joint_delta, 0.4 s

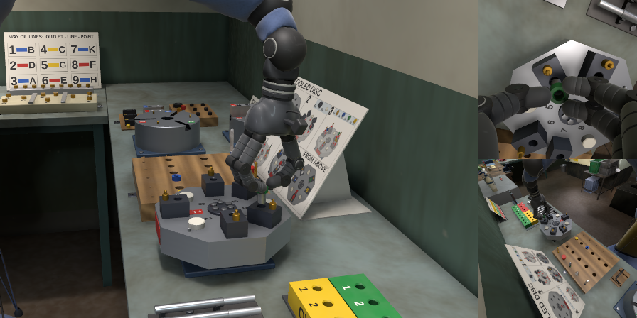R joints -6 132 -27 89 -65 43 -83, 464 -892 964, -12 2 -99, -98 14 12, 12, tips 0 -18 158, 15 15 160, -15 17 161. Torso joints 497. Camera -166 -1609 1356, 59 74 -33, 79 -61 3

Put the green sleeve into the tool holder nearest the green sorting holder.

R496495500492501514493488t500510494i500492495m500490494
